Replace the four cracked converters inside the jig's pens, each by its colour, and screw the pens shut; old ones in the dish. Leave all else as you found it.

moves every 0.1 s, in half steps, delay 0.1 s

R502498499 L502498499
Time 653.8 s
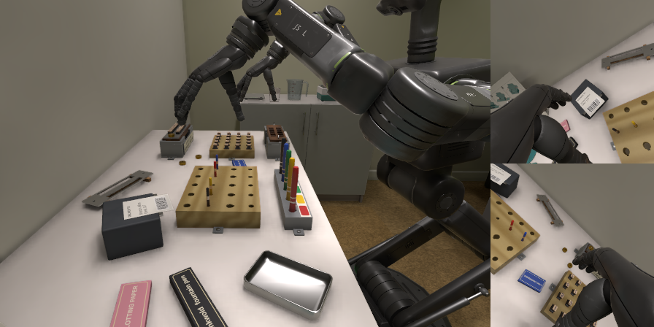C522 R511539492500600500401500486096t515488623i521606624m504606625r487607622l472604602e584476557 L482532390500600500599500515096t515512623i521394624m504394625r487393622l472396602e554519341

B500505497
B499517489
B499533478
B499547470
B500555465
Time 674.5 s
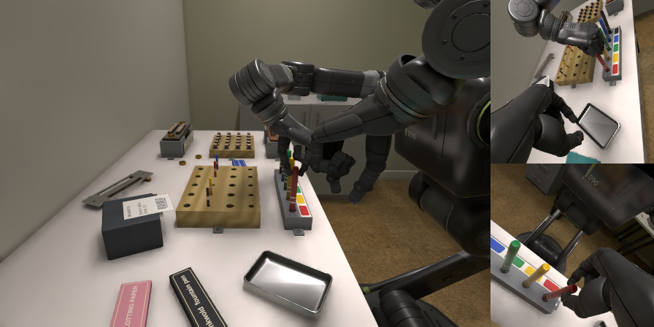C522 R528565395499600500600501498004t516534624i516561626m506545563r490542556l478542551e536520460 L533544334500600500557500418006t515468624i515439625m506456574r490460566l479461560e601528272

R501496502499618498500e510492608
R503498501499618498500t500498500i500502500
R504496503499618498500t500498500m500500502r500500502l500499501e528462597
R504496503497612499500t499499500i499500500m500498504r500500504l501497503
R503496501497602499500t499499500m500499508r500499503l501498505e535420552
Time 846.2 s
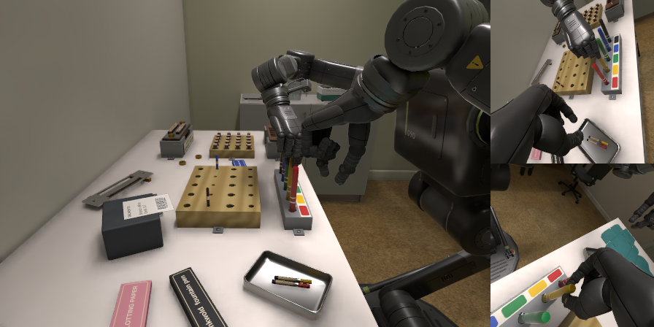C522 R528565408500600501532501405002t514534624i516558626m507544569r491540560l480539555e547512501 L533544349500600500557500418006t515468624i516438625m506456574r490460566l479461559e589531275

R505498502497580499500t502508498m500500497r499501497l500501498
R504498500498570501500
R504498500500568500500m500500497l500501499e530408470
R504498500500566500500
R504500503503564501500m500501498r500501499l500501499e513450465
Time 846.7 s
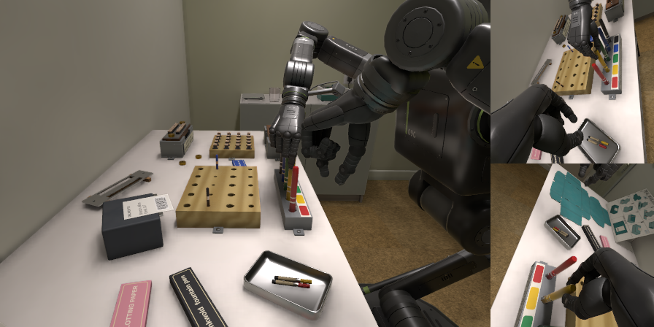C522 R528565408500600500462500408003t514533624i516558626m507544565r490541557l479540552e555491503 L533544349500600500557500418006t515468624i516438625m506456574r490460566l479461559e590531275

R505498502501564502500e493494481
R503500501501574502500e470532488
R503498501500592500500t503508498r500502499l500501499e460534461
R502498499500604500500
R504498498501614502500e472476394
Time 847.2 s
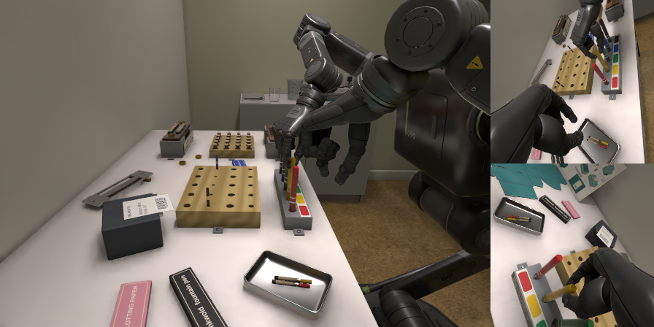C522 R528565409501600500414501449003t514534624i516558626m507545563r490542556l478541551e553489496 L533544349500600500557500418006t515468624i516438625m506456574r490460566l479461559e589532275

R502498499501618502500
R502498499501618502500e487478378
R502498499503618501500
R502498499503618501500
R502498499502616499500
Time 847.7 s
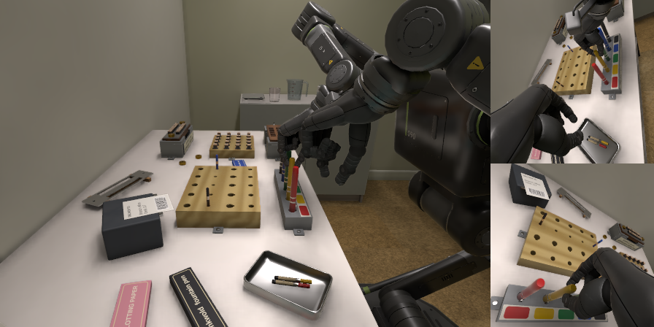C522 R528565409500600499412501547003t514534624i516558626m507545563r490543556l478542550e548484469 L533545349500600500557500418006t515468624i516438625m506456574r490460566l479461559e589532275

R502498499500618500500t504508498e469560444
R502498499500594500500t502504499i500495499e461582469
R503500501502552499500t500501500i500499500e471566489
R503498501502514499500t499498500i500500499
Rt499497500i500501499
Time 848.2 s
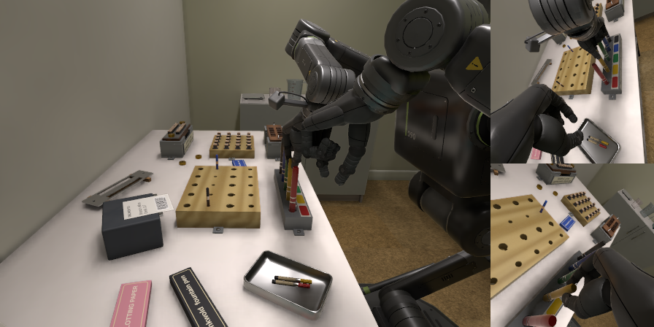C522 R528565408500600500475500597003t514534624i515560626m507545563r490543556l478542550e542497458 L533545349500600500557500418006t515468624i516438625m506456574r490460566l479461559e589532275

R503498501501474502500t500497500i500501500e506484504
R501498502500432500500t500497500i500502500e513466523
R501498502500398500500t500499500
R502498504500386500500e510478568
R504498503500384500500t501500500i500501500m500499503r500498502l500499502
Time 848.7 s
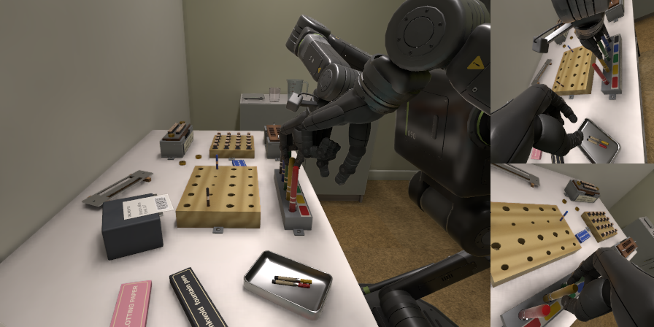C522 R528565408500600500439500579008t514531624i515563626m507545563r490543556l478542550e543493462 L533544348500600501557500418006t515468624i516438625m506456574r490460566l479461559e589531275

R502496504500382500500m500500504r500499504l500499503e512500596
R503498501500384500500m500497506r500498507l501498506
R503498501498384501500m500499507r500499506l501499503e521520616
R503498501498386501500m499500504r500500504
R502498504500392500500m499501504r500500502l500500502
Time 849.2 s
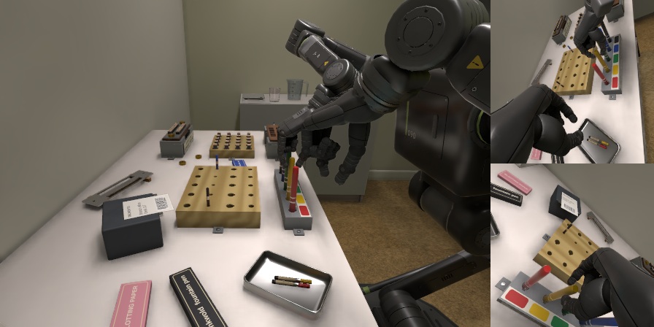C522 R529565408500600500401500488007t514531624i515564626m507542569r490541562l478540556e547494487 L533544349500600500557500418006t515468624i516438625m506456574r490460566l479461559e589531275

R502498504500398500500r500500502e526532580
R499498503499410498500
R498498501497418499500m500500502r500500502l500500502
R500498500497422499500r500499501
R501498502498422501500e491562519
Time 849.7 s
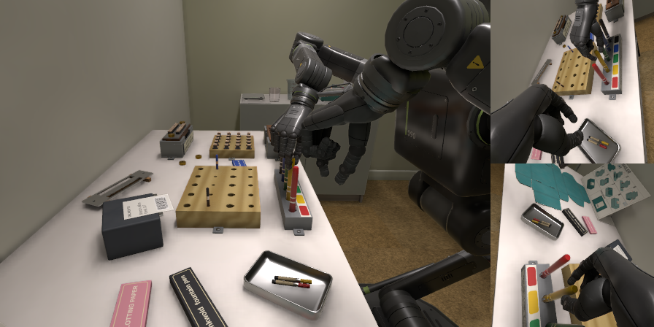C522 R529565408500600501439501421008t514531624i516564626m506543573r490541565l478540557e552502506 L533544349500600500557500418006t515468624i516438625m506456574r490460566l479461559e589531275

R501498502500422500500e479586503
R501500502500418500500l501499501e471610489
R501496502500404500500e465604463
R502502504500390500500
R501496502500382500500
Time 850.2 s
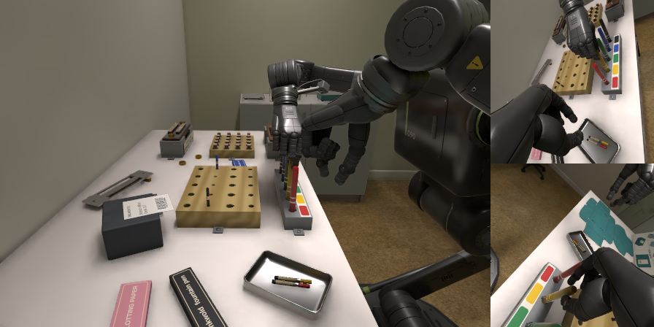C522 R529565408500600500514500401008t515530624i516564626m506543574r490540566l479539560e547523505 L533545349500600500557500418006t515468624i516438625m506456574r490460566l479461559e589532275

R502498499501382502500
R502498499501384502500e464492400
R503500501501382502500e472478398
R501498502501382502500e479452399
R501498502501394502500t500503500i500495499e489434410
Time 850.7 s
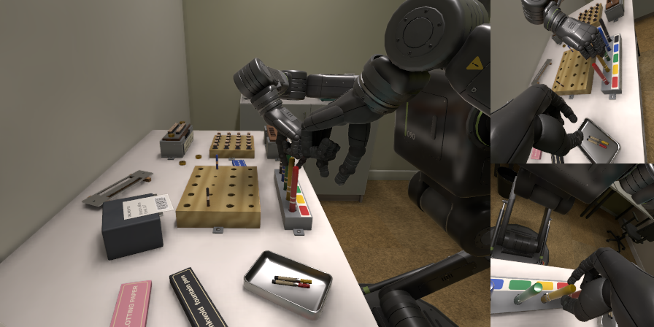C522 R529565408500600500588500452008t515530624i516564626m506543574r490540566l479539560e538527482 L533545349500600500557500418006t515468624i516438625m506456574r490460566l479461559e589532275

R501498502503436501500t500504500i500493499
R502496504t500504500i500494500
R503498505500500500500t500504500i500496500
R500498504501516502500t501502499i501498499e502494510
R501500502501554502500t501506498i501494497m500500497r500501498l500500498
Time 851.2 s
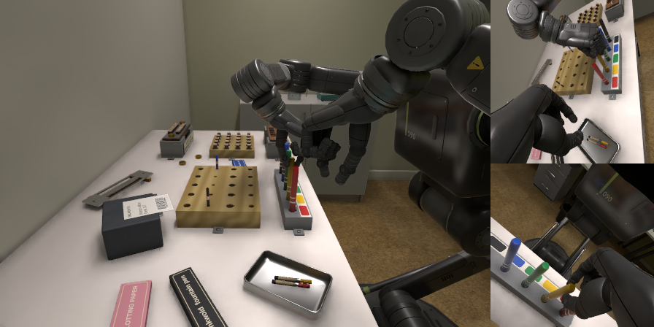C522 R529565408501600500600499510003t514533624i516559626m506543574r490540566l479539560e536519471 L533544349500600500557500418006t515468624i516438625m506456574r490460566l479461559e589532275

R501500502501594502500t502507498i501493497r500500497e512498578
R502500504498614501500t502507498m500500497l501500497e521494601
R502498504498620501500t502508498i501493498m500500497r500500497
R504496503497620499500m500500497r500500497l501501497e538478601
R504498503497618499500m500500497r500500497
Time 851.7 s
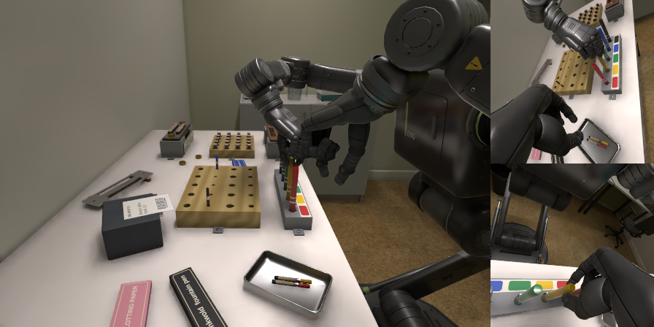C522 R528565408499600501579501439002t514534624i516558625m506544571r490540563l479539557e540517489 L533544349500600500557500418006t515468624i516438625m506456574r490460566l479461559e589532275

R504498503498612501500m500500497r500500497l500500498
R505498502498606501500m500500497r500500497l500500498e545432554
R504498500497592499500e540414528
R504498500497578499500m500500497r499501498l500501498
R504498500498570501500
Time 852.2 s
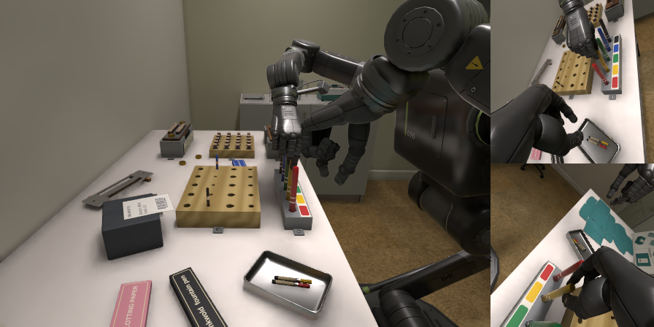C522 R528565409500600501497501400002t514534624i516558625m506544567r491540558l479540553e551503505 L533544349500600500557500418006t515468624i516438625m506456574r490460566l479461559e589531275

R507498501498568501500e531410472
R507498501500566500500m500501498r500501499l500501499
R506500499500564500500e512454468
R506498499500562500500e491500485
R504500500500572500500r500502499e469534486
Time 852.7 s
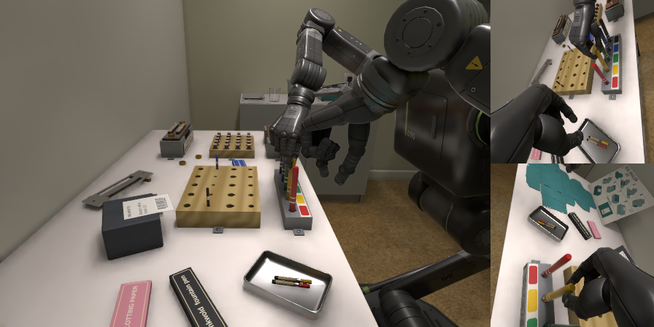C522 R528565409500600501442501419002t514534624i516558625m506545563r490541557l478541552e557484499 L533544349500600500557500418006t515468624i516438625m506456574r490460566l479461559e589532275

R504498500500592500500e460532461
R504498498498604501500
R505498496499614503500e472478394
R503498496501616502500
R503498496501618502500e486476376
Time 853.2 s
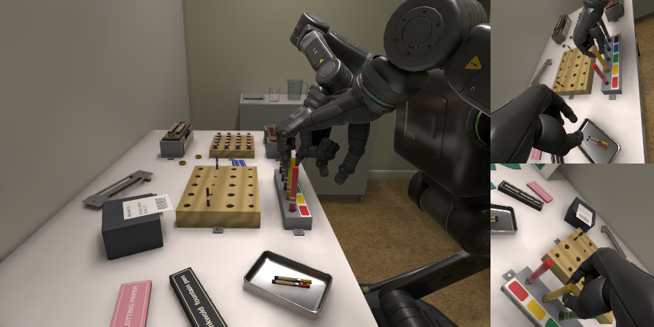C522 R528565409501600499401501486002t514535624i516558625m506545563r490543556l478541551e550487487 L533544349500600500557500418006t515468624i516438625m506456574r490460566l479461559e589532275

R504498498500618500500t505507498
R502498499501618502500
R502498499500618500500
R501498497500618500500e470560441
R501498497500598500500t504504499i501496499e460584472
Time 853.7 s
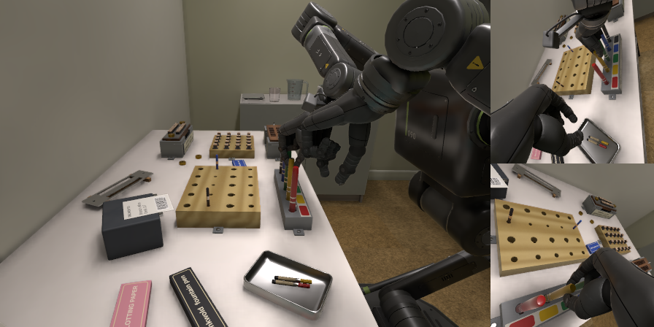C522 R528565409500600500429500571002t512535624i516558625m506545563r490543556l478541551e547486461 L533544349500600500557500418006t515468624i516438625m506456574r490460566l479461559e589532275

R502498499502554499500t501500500i500499500e471568489
R503498501t500499500i500500499
Rt500498500i500500499
Rt500498500i500501500
Rt500497500i500502500
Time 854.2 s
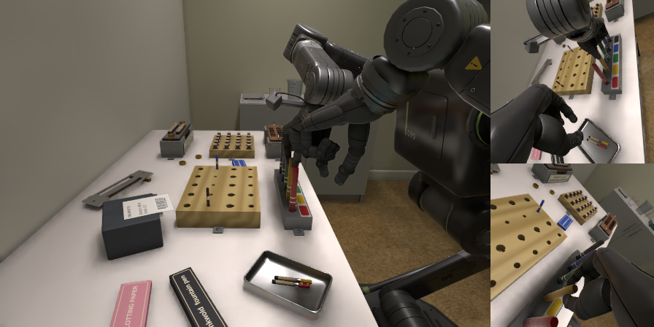C522 R528565408500600500477500597005t513533624i516561625m506545563r490543556l478541551e541498458 L533544349500600500557500418006t515468624i516438625m506456574r490460566l479461559e589532275

Rt500498500i499501500
Ri499501499
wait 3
Ri500499500
Rm500500501
Ri500500501m500500502r500499502l500499501
hold
R502498504m500500502l500500501
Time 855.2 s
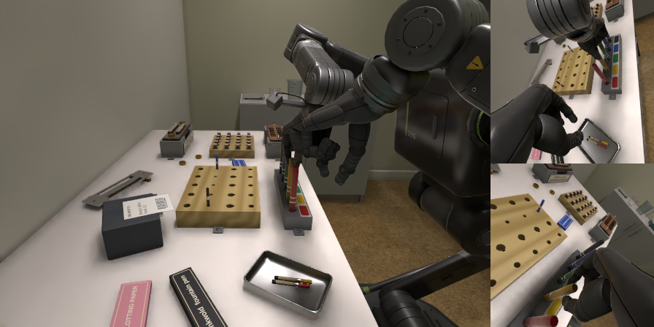C522 R528565408500600500477500597008t513531624i515563625m506545564r490543556l478541551e541498458 L533544349500600500557500418006t515468624i516438625m506456574r490460566l479461559e589531275

Rt501499501m500499505r500499504l501498503
R502498504t502499501m500500504l501499505
Ri500500499m500499507l500500504
Rr500500502l500500502
Ri500501500m500499504r500500502l500500502
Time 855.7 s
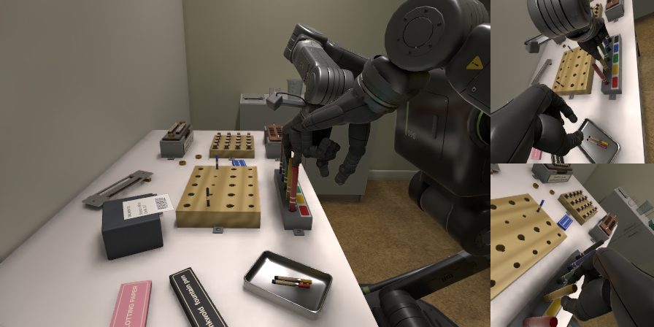C522 R528565409500600500477500597009t514530625i515564626m506544568r490541561l479539556e541498458 L533544349500600500557500418006t515468624i516438625m506456574r490460566l479461559e589531275

Rm500500502
R502490504r500500502 L502498508
R502480504m500501501r500500502l501500501e509478500 L503498516
R503464505e517460499 L503496530
R503454512r500500502l500500501e522450505 L503496539
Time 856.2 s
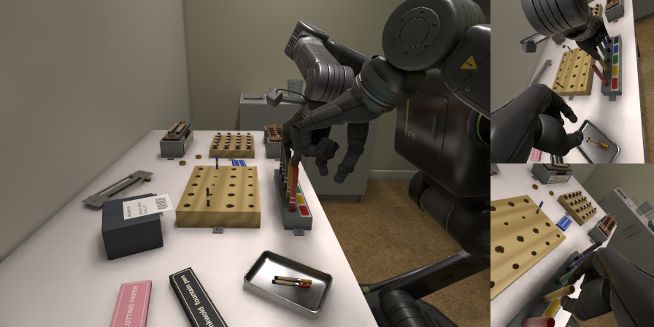C522 R528563409500600500477500597010t514530625i515565626m507543574r490541564l479539559e542497458 L533545351500600500557500418006t515468624i516438625m506456574r490460566l479461559e588532275

R502460532r500499501e529440520 L502496547
R503474554r500499501e534436535 L503498549
R503486573e537438547 L504498551
R503494582e533452557 L504498551
R503500582 L503498549
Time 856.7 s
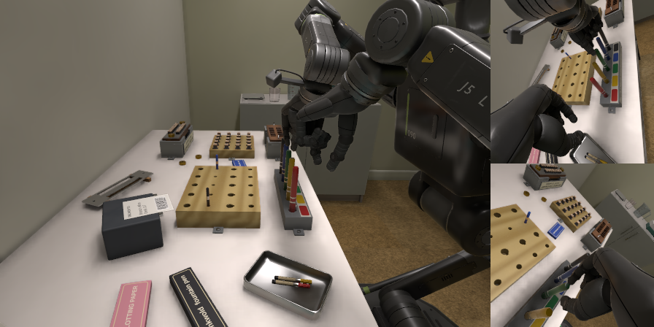C522 R529556420500600500476500597010t514530625i515565626m507544574r490540566l478539559e550482465 L534544362500600500557500418006t515468624i516438625m506456574r490460566l479461559e577533280

R502502581 L501498550
R503510563 L501498550
R502520541e507498525 L503498545
R503530521e501500502 L504496533
R503532507 L504496522
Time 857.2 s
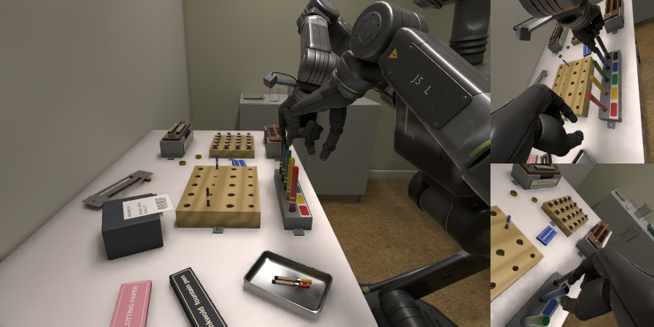C522 R529559436500600500477500597010t514530625i515565626m507544574r490540566l478539559e553479479 L534544374500600500557500418006t515468624i516438625m506456574r490460566l479461559e566533287

R503526501 L501498513
R503520501
R501510502
hold
hold
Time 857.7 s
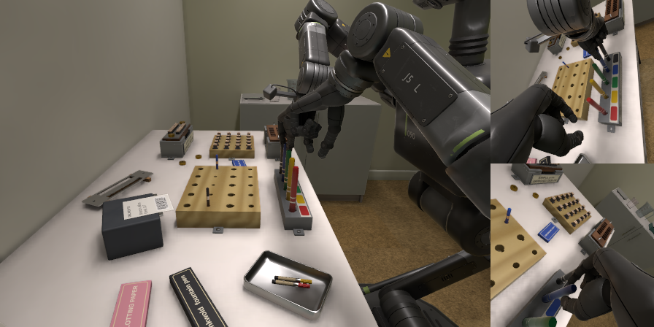C522 R529565436500600500477500597010t514530625i515565626m507544574r490540566l478539559e552481478 L534544376500600500557500418006t515468624i516438625m506456574r490460566l479461559e564533289

hold
Rt500506500i500495500
R501498502500498500500
R501498502500496500500t500506500i500494500
R503498501498488501500t501504500i501494500
R503498501498450501500t501504499i501497499
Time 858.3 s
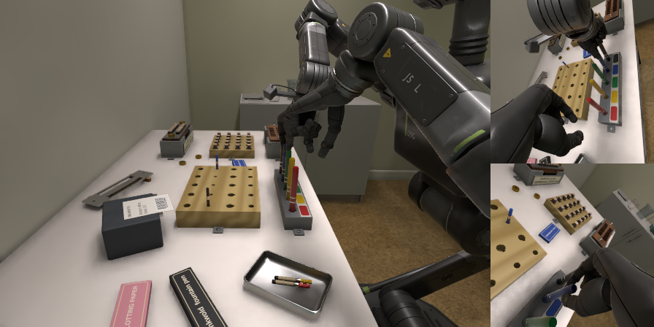C522 R529565436500600500474500597003t514534625i515560626m507544574r490540566l478539559e552481478 L534544376500600500557500418006t515468624i516438625m506456574r490460566l479461559e564533289

R502498504500410500500t501508497i501493497m500500498r500500498l501500499e521490550
R502498504500388500500t500510496i501491496m500500497r500500497l501500497
R504498503500384500500m500500497 L504496503
R503498501498382501500t498510497m500500497r500500497e539518608
R503498501498384501500m500500497r500500497l500500498
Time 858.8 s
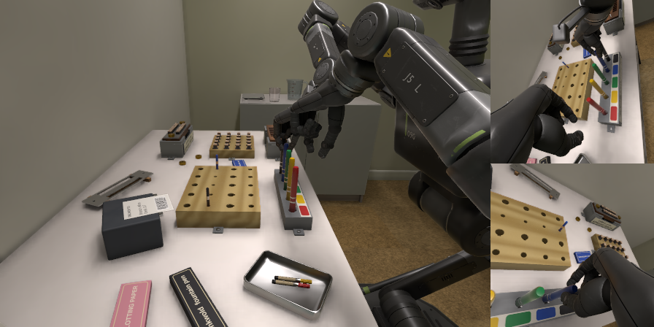C522 R529565436501600500416501555001t517535624i516559625m507544572r490540563l479539557e557481492 L534544376500600501557500418006t515468624i516438625m506456574r490460566l479461559e564533289

R504498503498386501500m500500497l501500498e557538617
R502498504500388500500t500510497m500500497r500500497l501501498
R502496504499402503500m500500497l500501498e555536580
R501498502498414501500m500500497r500500497l500500498
R501498502500420500500m500500497r499501498l500500498e531520538
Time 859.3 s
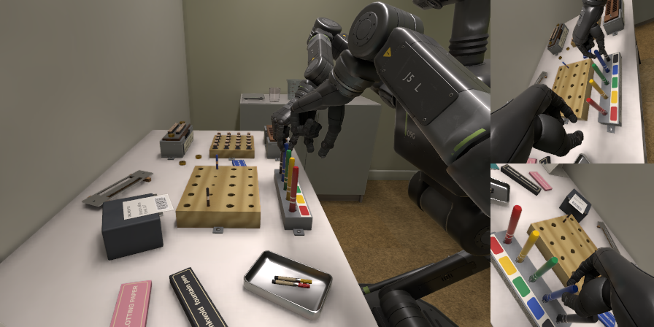C522 R529565436500600500411500454001t515536624i516559625m507544567r491540559l479540554e570489518 L534544376500600500557500418006t515468624i516438625m506456574r490460566l479461559e564533289

R499498503499426498500
R498496501497430499500m500501497r499501499l500501499e503548530
R498496501497430499500
R499498503497426499500
R498498501498424501500i502491497r500501499l500501499
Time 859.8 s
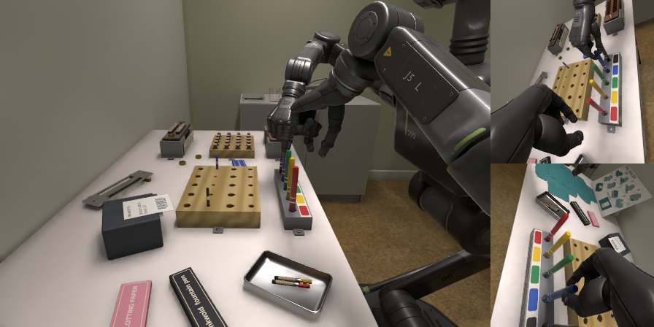C522 R529565436500600501457500410002t515536624i516559625m507545563r490541557l478541552e573498526 L534544376500600500557500418006t515468624i516438625m506456574r490460566l479461559e564533289

R500496500499420498500
R500496500499410498500e449542471
R500498500499394498500r500502499
R499496498499384498500e429524438
R501496497499382498500
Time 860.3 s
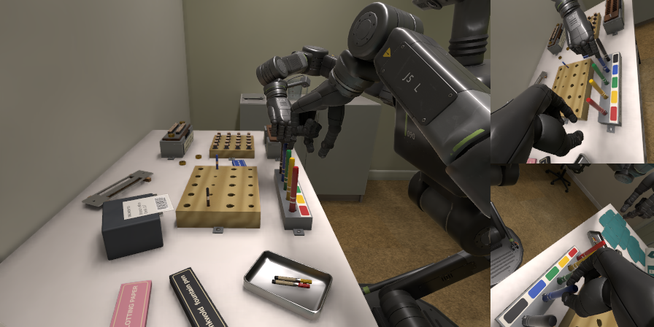C522 R529565437499600500536500407002t515536624i517559625m507545562r490542556l478542551e563510522 L534544376500600500557500418006t515468624i516438625m506456574r490460566l479461559e563533289

R501496497502382499500e429510414
R501496497502384499500e436508411
R501496497501382497500e443502407
R502496499501382497500t500508498i500492498
R504496498502418499500t500504499i500496499e472498440
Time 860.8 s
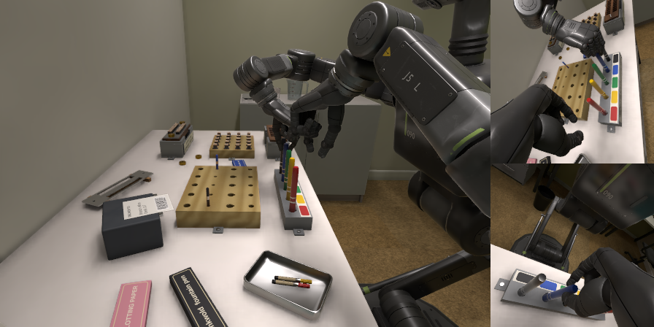C522 R529565437499600499596501474002t515536624i517559625m507545562r490543556l478542551e547513502 L534544376500600500557500418006t515468624i516438625m506456574r490460566l479461559e564533289

R504496498502466499500t500499500i501500500
R503496501502526499500i501501500
R503498501500578500500t499499500i500502500e522500547
R503498501500608500500t499498500i499502500
R503498501499618498500i500502500e550498585
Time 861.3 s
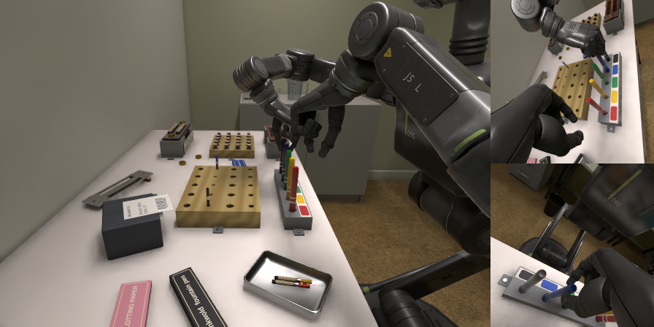C522 R529565436499600500597501475005t515534625i517562626m507545562r490543556l478542551e545512499 L534544376500600500557500418006t515468624i516438625m506456574r490460566l479461559e564533289

R503498501499620498500
R503496501497620499500t500498500i500500499m500499502r500499501l500499501e568488583
R503496501498618501500i499500500m500499506r500499502l500500503
R503498501498618501500r500498506l501498505e572470565
R503498501498608501500r500499504l500499503
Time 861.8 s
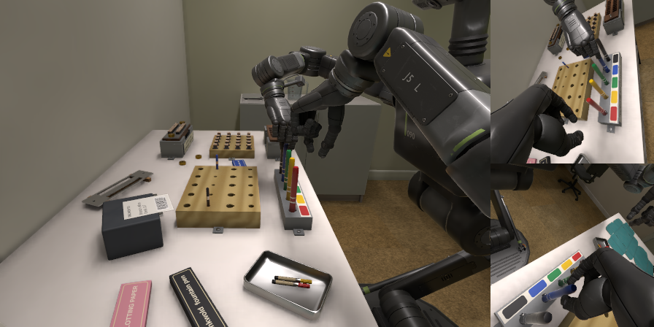C522 R529565436500600501528501404008t515531625i516563625m507544566r490542557l478541553e561510520 L534544376500600500557500418006t515468624i516438625m506456574r490460566l479461559e564533289

R502496499498594501500m500498504r500497504l501498505e550450523
R502498499498584501500m499498504r500498504e540438506
R502496499500578500500m499499504l501499503
R504498498499570498500l500500502
R504498498499568498500m500501502r500501501e506468489
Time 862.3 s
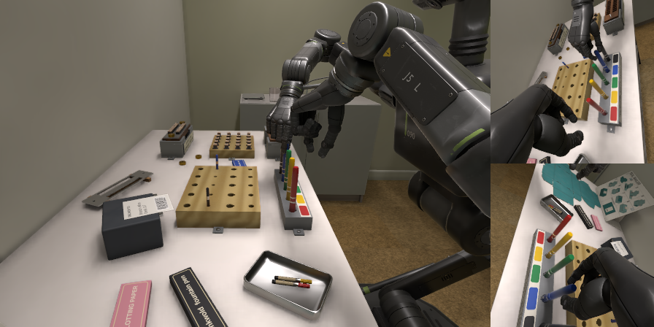C522 R529564436500600500451500413007t515531625i516563626m506542572r490539564l479539559e573497526 L534544376500600500557500418006t515468624i516438625m506456574r490460566l479461559e564533289

R503498501500570500500r500501501e490502493
R501498502500576500500m500501502r500501501e474524492
R498498501501582502500r500501501e456530481
R499498498501592502500e441514459
R499496498498600501500r500500501
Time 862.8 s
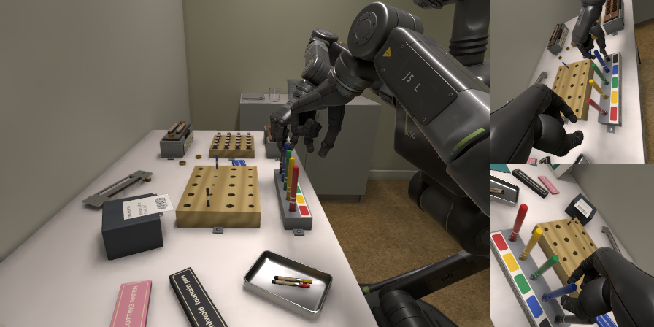C522 R529565437500600500408500461008t515531625i516563626m506543574r490540566l478539560e569497523 L534544376500600500557500418006t515468624i516438625m506456574r490460566l479461559e564533289

R502498499500610500500
R502498499500616500500e435456385
R502498499502618499500e447452377
R503498501502618499500
R503498501502618499500e468478398
